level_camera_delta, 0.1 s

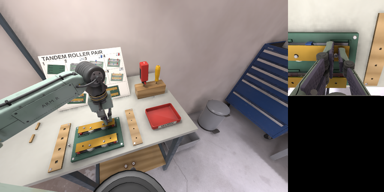R -173 429 307, 0 100 0, 95 0 31, 8. Base. Head -18 43. Camera 486, 0 68 74, 100 0 0

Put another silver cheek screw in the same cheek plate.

R500501499500500500492 B500500500
